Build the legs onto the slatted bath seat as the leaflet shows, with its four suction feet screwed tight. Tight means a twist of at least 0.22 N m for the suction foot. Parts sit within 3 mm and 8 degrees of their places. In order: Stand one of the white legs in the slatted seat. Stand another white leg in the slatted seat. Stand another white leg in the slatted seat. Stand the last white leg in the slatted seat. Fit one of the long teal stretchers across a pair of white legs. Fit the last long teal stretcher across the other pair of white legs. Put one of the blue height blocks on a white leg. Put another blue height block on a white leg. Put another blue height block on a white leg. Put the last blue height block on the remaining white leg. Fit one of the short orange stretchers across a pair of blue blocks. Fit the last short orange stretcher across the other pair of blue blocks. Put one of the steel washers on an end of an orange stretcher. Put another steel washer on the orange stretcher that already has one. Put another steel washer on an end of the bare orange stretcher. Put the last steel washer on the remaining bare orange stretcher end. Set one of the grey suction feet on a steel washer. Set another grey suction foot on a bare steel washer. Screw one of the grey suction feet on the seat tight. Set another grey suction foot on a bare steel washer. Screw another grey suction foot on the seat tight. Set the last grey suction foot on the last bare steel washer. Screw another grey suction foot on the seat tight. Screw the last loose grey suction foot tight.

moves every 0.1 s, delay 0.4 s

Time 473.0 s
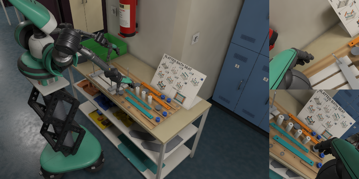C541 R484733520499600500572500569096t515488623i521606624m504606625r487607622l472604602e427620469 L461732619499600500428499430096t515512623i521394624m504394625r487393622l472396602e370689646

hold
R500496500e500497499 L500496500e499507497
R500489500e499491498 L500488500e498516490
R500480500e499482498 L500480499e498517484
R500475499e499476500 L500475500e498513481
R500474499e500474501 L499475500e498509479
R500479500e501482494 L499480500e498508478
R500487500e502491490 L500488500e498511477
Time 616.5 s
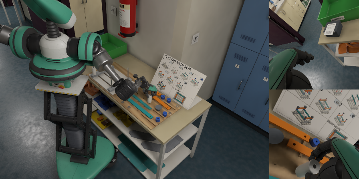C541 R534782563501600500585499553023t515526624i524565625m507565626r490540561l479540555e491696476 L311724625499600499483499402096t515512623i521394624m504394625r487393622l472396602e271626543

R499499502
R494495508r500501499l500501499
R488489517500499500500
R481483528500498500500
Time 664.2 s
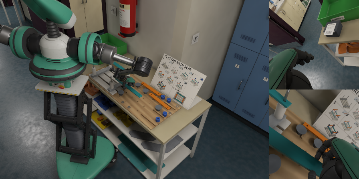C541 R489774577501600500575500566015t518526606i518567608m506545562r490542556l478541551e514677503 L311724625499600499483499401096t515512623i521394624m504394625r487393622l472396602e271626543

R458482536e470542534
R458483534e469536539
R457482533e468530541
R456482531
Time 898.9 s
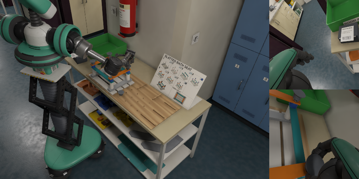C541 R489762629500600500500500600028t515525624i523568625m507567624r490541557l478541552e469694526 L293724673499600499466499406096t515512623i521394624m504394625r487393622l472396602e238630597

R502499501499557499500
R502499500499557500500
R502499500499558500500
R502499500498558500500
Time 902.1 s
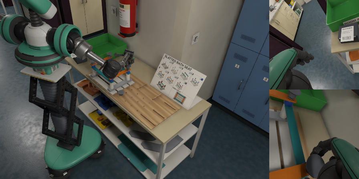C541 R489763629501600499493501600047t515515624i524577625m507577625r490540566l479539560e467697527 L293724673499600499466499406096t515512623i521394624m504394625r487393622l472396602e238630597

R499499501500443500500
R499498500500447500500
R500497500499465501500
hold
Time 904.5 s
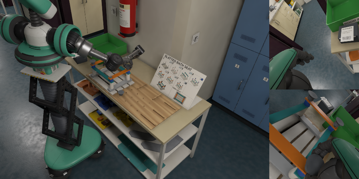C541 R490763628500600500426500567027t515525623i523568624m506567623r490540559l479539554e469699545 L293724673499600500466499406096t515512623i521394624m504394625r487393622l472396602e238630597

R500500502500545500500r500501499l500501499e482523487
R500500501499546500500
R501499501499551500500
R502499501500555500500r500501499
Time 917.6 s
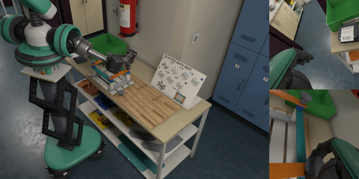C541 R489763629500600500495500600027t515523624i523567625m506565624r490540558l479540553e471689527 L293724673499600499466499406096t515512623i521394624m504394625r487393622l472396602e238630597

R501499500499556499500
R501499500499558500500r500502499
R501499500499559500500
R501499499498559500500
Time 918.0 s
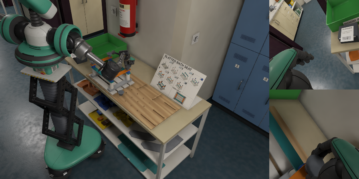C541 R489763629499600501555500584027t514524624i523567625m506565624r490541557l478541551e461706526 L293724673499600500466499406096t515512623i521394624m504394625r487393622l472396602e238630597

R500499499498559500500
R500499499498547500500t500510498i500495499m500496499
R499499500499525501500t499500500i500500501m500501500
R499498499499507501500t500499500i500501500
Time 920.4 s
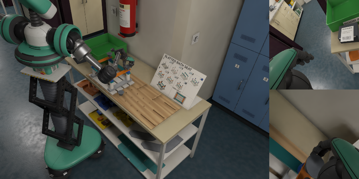C541 R489763629500600499560501580047t515516624i524578626m506577625r490541566l478539559e460706526 L293724673499600499466499406096t515512623i521394624m504394625r487393622l472396602e238630597

R502498501501456501500
R500499501501452502500
R499499501501449501500
R499499501500448501500
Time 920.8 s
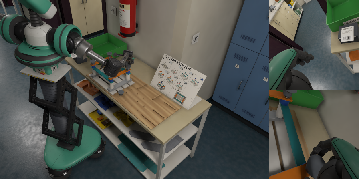C541 R489763629501600499501501600047t515516624i524578626m506577625r490541566l478539559e469693527 L293724673499600499466499406096t515512623i521394624m504394625r487393622l472396602e238630597

R499499501500448501500
R499499501499448501500
R500499500499461500500e498490546
R500498500499480500500
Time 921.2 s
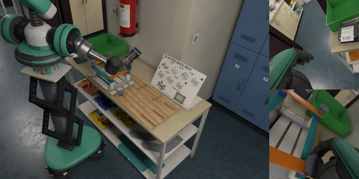C541 R489763629501600501433500574047t515516624i524578626m506577625r490541566l478539559e469699544 L293724673499600500466499406096t515512623i521394624m504394625r487393622l472396602e238630597

hold
hold
hold
hold
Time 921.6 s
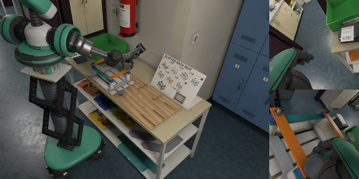C541 R489763629500600501402499522047t515516624i524578626m506577625r490541566l478539559e468697562 L293724673499600499466499406096t515512623i521394624m504394625r487393622l472396602e238630597

Rt500503500i500496500m500497500
Rt500509500i500491500m500491500
Rt500512500i500488500m500488500
Rt500501500i500500499m501500500
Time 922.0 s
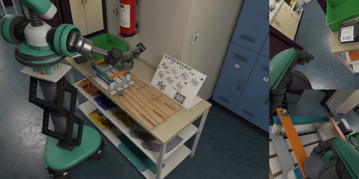C541 R489763629499600501402499520047t515516624i524578626m506577625r490541566l478539559e468697562 L293724673499600500466499406096t515512623i521394624m504394625r487393622l472396602e238630597

Rt500505499i500501499m500502499r500500499l501500499
Rt501512497i499498499m500500498r500500497l501500497
Rt502519495i499493498m500494497
Ri499494499r500500497l501500497
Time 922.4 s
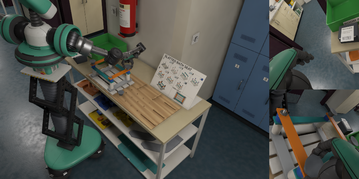C541 R490763629500600501402499520033t515520625i524569626m506568625r490541566l478539559e468697562 L293724673499600499466499406096t515512623i521394624m504394625r487393622l472396602e238630597

Rt501518496i499492499m500494499r500500497l501501498
Rl500501498
R497498501500505499500r500500497l500500498
R498499501500525499500l500500498
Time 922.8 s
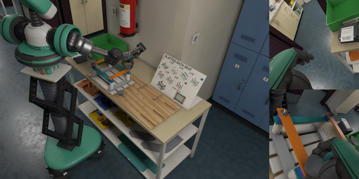C541 R490763629500600501402499520030t515523624i523569624m506568623r490541564l479539557e468697563 L294724673499600499466499406096t515512623i521394624m504394625r487393622l472396602e238630597

R499499501500545499500r499500497l500501498
R499499500500556499500l500501498
R499499500500557499500r500501498
R500499501501554499500
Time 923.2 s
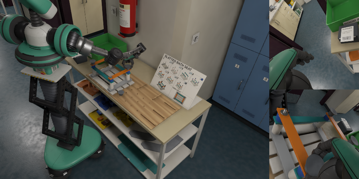C541 R490763629500600500403500526028t515524624i523568625m506566623r491540560l479540554e469698558 L294724673499600499466499406096t515512623i521394624m504394625r487393622l472396602e238630597

R500499502501550499500t503517496r500501499l500501499
R500499501500545499500
R499499501500542500500e500490482
R498499502500540500500i499492498r500501499e488515485
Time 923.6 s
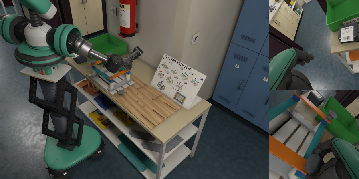C541 R489763629500600500447500585028t514524624i523568625m506566624r490541558l479541552e470695535 L293724672499600500466499406096t515512623i521394624m504394625r487393622l472396602e238630597

R498500502500543500500e475539489
R500500501500548500500
R501499501499553500500
R501499501499556499500
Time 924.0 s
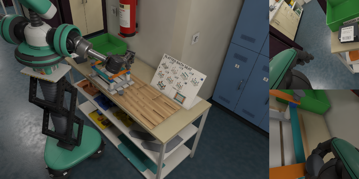C541 R489763629500600500507500600028t515524624i523568625m506566624r490541557l478542551e470692526 L293724673499600499466499406096t515512623i521394624m504394625r487393622l472396602e238630597

R501499501499558499500
R501499501499559499500
R502499500498559500500
R501499500498559500500
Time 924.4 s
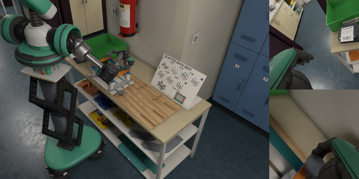C541 R489763629499600501568500573027t515525623i523568625m506566624r490542556l478542551e457710528 L293724673499600500466499406096t515512623i521394624m504394625r487393622l472396602e238630597

R501498500498549500500t501509498i499496499m500497499
R500498500498528500500t500501500i500499500m500499500
R500498499499509501500t500499500i500501500m500501500
Rt500499500i500502500m500502500
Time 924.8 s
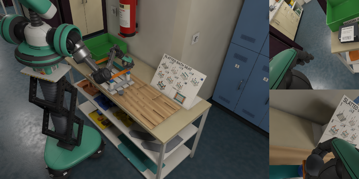C541 R489763629500600502599499511027t515525624i523568624m506566624r490542556l478542551e448721541 L293724673499600499466499406096t515512623i521394624m504394625r487393622l472396602e238630597

Rt500499500i500502500m500503500
Rt500499500i500503500m500503500
Rt499496500i500506501m500508501r500499502l500499501
R500500500t499495500r500498506l500498505
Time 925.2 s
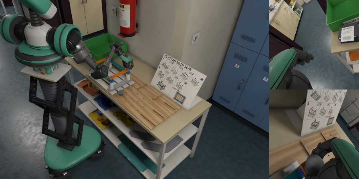C541 R490763629501600501594500467032t515521624i524569625m506567624r490542556l478542551e442724555 L293724673499600499466499406096t515512623i521394624m504394625r487393622l472396602e238630597

Rt500495500i500504500m500506501l500499504
Rt500498500i500502500l500499503
Rr500500502l501498503
Rt500501500i500501500m500501500r500500502
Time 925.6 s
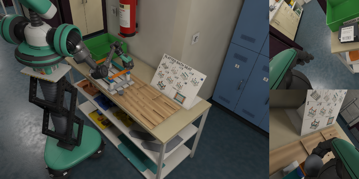C541 R490763629500600501594500467040t515518624i524574625m506573624r490541557l478541551e442724555 L293724673499600499466499406096t515512623i521394624m504394625r487393622l472396602e238630597

R500500500500490500500r500500502l501499502
R500500500500469500500r500500502l500500501e515494467
R500500499500451500500r500500502l500501501
R500500499500443500500
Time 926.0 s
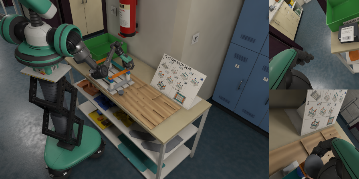C541 R490763629500600501594500467047t515515624i524577625m506577625r490540563l479539557e442724555 L293724673499600499466499406096t515512623i521394624m504394625r487393622l472396602e238630597

R500500499500441501500l500501501
R500500500501441501500l500500501e532463457
R499499501501442501500
R499499501501444501500
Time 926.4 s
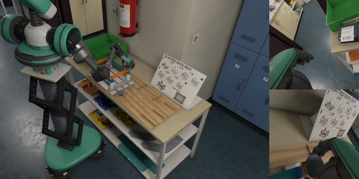C541 R490763629500600500600500504047t515516624i524578625m506578625r490540565l479538558e447722544 L293724673499600499466499406096t515512623i521394624m504394625r487393622l472396602e238630597

R500499500501447501500
R501499499501452501500
R502498500501456501500
R503499500501456501500
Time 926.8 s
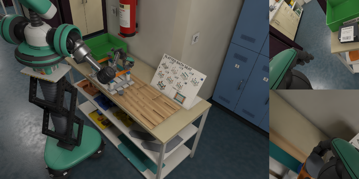C541 R489763629500600499565501576047t515516624i524578625m506578625r490540566l479539559e459708527 L293724673499600499466499406096t515512623i521394624m504394625r487393622l472396602e238630597

R502499500501454501500
R500499500501451501500
R499499501501447501500
R499499501500444501500
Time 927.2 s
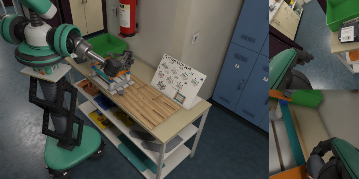C541 R489763629501600499494501600047t515516624i524578625m506578625r490540566l479539559e470694529 L293724673499600499466499406096t515512623i521394624m504394625r487393622l472396602e238630597

R499499501500442501500
R499498501499447501500e497492562
R499497501499466501500
hold
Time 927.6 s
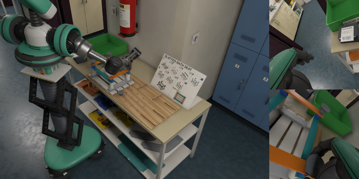C541 R489763629501600501431500572047t515516624i524578625m506578625r490540566l479539559e469699546 L293724673499600500466499406096t515512623i521394624m504394625r487393622l472396602e238630597

hold
hold
R501500499
hold
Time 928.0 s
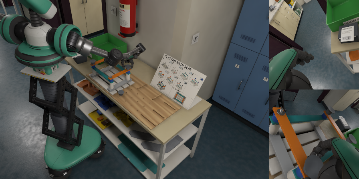C541 R489763630500600502402499522047t515516624i524578625m506578625r490540566l479539559e468697562 L293724673499600499466499406096t515512623i521394624m504394625r487393622l472396602e238630597

Rt500506500i500494500m500495500
Rt500511500i500489500m500489500
Rt500511500i500488500m500489500
Rt500501500i500502500m500502500
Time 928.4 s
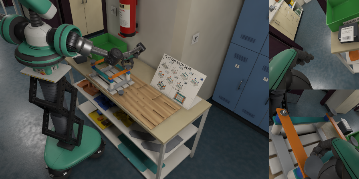C541 R489763629499600501402499520047t515516624i524578625m506578625r490540566l479539559e468697562 L293724673499600500466499406096t515512623i521394624m504394625r487393622l472396602e238630597

Rt501507498i499502499m500503499r500500498l500501499
Rt502515496i499497498m500500498r500500497l501500497
Rt502518496i499494499m500495498l501501497
Rt502519496i500492499m500493499r500500497
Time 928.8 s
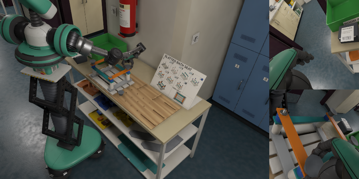C541 R490763629500600501402499520032t515521625i524569626m506567625r490540566l479539559e468697563 L293724673499600499466499406096t515512623i521394624m504394625r487393622l472396602e238630597

Ri500492499m500494499r500500497l501500498
Ri499491498l500500498
R497499500500514499500t502517496r500500497l500500498
R498499501500536499500l500500498
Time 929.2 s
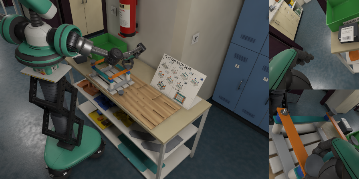C541 R490763629499600500402499520030t515524623i523570624m506569623r490540563l479539557e468697563 L294724673499600499466499406096t515512623i521394624m504394625r487393622l472396602e238630597

R498499500500552499500t502518496i499493499r500501497l500501498
R499499500501558499500l500501498
R499499501501556499500e506484444
R499499501501551500500t502517496r499501499l500501499
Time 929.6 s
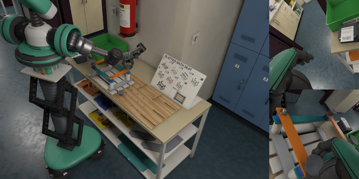C541 R490763629500600500404500526028t515524624i523568624m506566623r491540560l479540554e468698561 L294724673499600499466499406096t515512623i521394624m504394625r487393622l472396602e238630597

R499499501500548500500
R499499502500545500500e503484477
R498499502500542500500r500501499e493506482
R497500502501542500500e478533486
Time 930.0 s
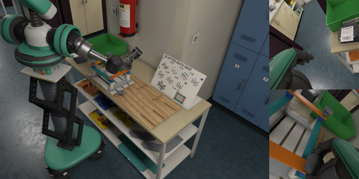C541 R490763629501600500455501589028t515525624i524569625m506567623r491541557l479541552e471694533 L293724672499600500466499406096t515512623i521394624m504394625r487393622l472396602e238630597

R499500502500546500500e469547493
R500499502499551499500
R501499502499555499500
R501499502499557499500
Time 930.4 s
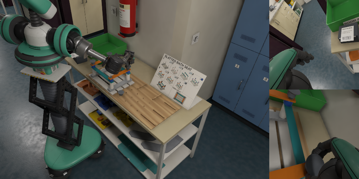C541 R489763629500600500515500599028t514525624i523569625m506567623r490542556l478541551e468695525 L293724673499600499466499406096t515512623i521394624m504394625r487393622l472396602e238630597

R501499501499559499500
R502499501499559500500
R502499501498559500500
R501499500498555500500t503513497i499494499m500497499r500501500e479512558
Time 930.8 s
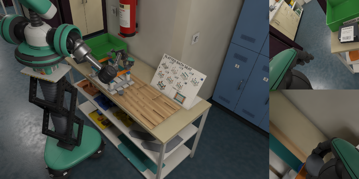C541 R489763629500600501576499565028t514525624i523569625m506567623r490542556l478542551e454714530 L293724673499600499466499406096t515512623i521394624m504394625r487393622l472396602e238630597

R500498500498537500500t501505499i500498500m500499500
Rt499500500i500501500m500501500r500499500
Rt499499500i500501500m500502500r500499500
Rt500499500i500502500m500502500
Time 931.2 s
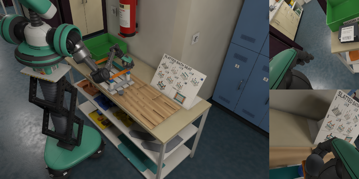C541 R489763629500600502600500499028t514524624i523569625m506566623r490542556l478542551e445723545 L293724673499600499466499406096t515512623i521394624m504394625r487393622l472396602e238630597

Rt501499500i500503500m500503500
Rt500496500i500505500m500507501r500500501l500499501
R500500500t501495500i500505500m500507501r500498503l500499504
Rt501495500m500506501r500499506l500499503
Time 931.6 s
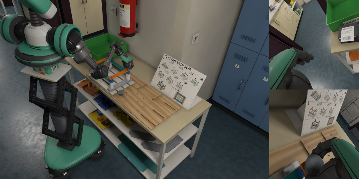C541 R490763629501600501594500467033t514521624i524571625m506568624r490542556l478542551e442724555 L293724673499600499466499406096t515512623i521394624m504394625r487393622l472396602e238630597

Rt501498500i500502500l501498504
R500500500500497500500r500500503l501498503
R500500500500479500500m500501500r500500502l501499503
R500500500500460500500r500500502
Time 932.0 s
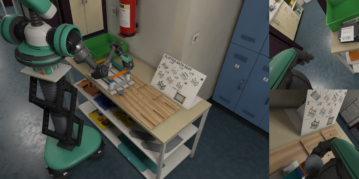C541 R490763629500600500594500467042t514518624i524575625m506574624r490541558l478541553e442724555 L293724673499600499466499406096t515512623i521394624m504394625r487393622l472396602e238630597

R500500499500448500500r500500502l500500502e524485448
R500500499500446501500r500500502
R500500499500445501500
R500499500501445501500
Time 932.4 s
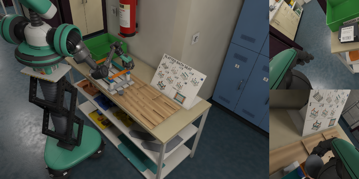C541 R490763629500600500597500477046t515516624i524577625m506577625r490540563l479539557e443723552 L293724673499600499466499406096t515512623i521394624m504394625r487393622l472396602e238630597

R499499500501445501500r500500501
R499499500501446501500e534453482
R500499500501450501500
R502499500501455501500
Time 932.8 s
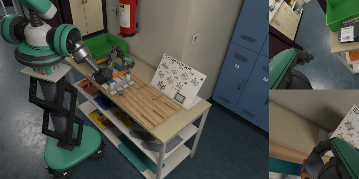C541 R489763629500600499582500557047t515516624i524577625m506577625r490540565l479539559e456712529 L293724673499600499466499406096t515512623i521394624m504394625r487393622l472396602e238630597

R502499500501458501500
R502498500501458501500
R501499500501458501500
R500499500501454501500
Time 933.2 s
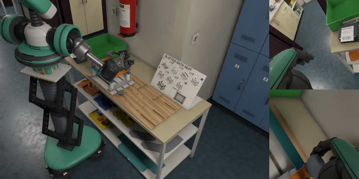C541 R488764629500600499530501595047t515516624i524577625m506577625r490540566l479539559e466699525 L293724673499600499466499406096t515512623i521394624m504394625r487393622l472396602e238630597

R500499500501449501500
R500499501501446501500
R499499501500445501500
R499499500499446500500
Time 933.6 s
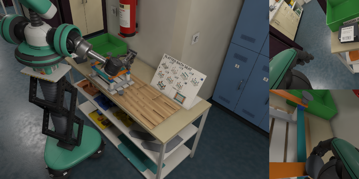C541 R489763629501600500465501594047t515516624i524577625m506577625r490540566l479539559e469697534 L293724673499600499466499406096t515512623i521394624m504394625r487393622l472396602e238630597

R500499500499448500500e495487560
R500499500499465500500
R501498499499485499500
R500499498499497499500
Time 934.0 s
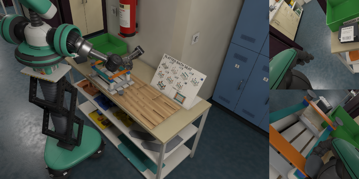C541 R489763629500600502410499544047t515516624i524577625m506577625r490540566l479539559e468699557 L293724673499600500466499406096t515512623i521394624m504394625r487393622l472396602e238630597

hold
hold
hold
Rt500505500i500496500m500496500
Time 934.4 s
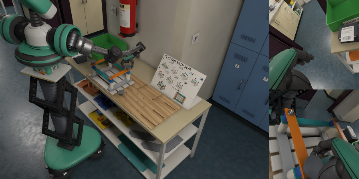C541 R489763629500600501400500505047t515516624i524577625m506577625r490540566l479539559e467696567 L293724673499600499466499406096t515512623i521394624m504394625r487393622l472396602e238630597

Rt500510500i500490500m500490500
Rt500511500i500489500m500489500
Rt500501500i500501500m500502500
Rt501506499i500503500m500503500r500500498l500501499
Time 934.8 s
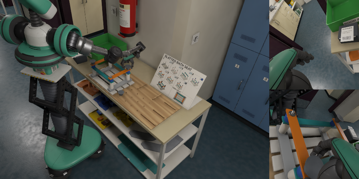C541 R489763629500600501400500505046t515516624i524577625m506577625r490540566l479539559e467696567 L293724673499600499466499406096t515512623i521394624m504394625r487393622l472396602e238630597

R499500500t501514497i499498499m500500499r500500497l501500497
Rt501518496i499494499m499494498l501500497
Ri499495499r500500497l501501497
Rt502519495i499492498m500493498r500500497l501500497
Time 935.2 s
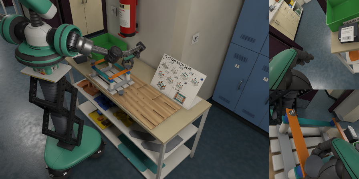C541 R490763629500600501400500505036t515520624i524571625m506571625r490540566l479539559e467696567 L294724673499600499466499406096t515512623i521394624m504394625r487393622l472396602e238630597

Rt502518496i499491498m500494499l500500498
R497499501500508500500r500500497l500500498
R497499501500525500500i500493499l500501498
R498499501500540499500m500496499r499500497
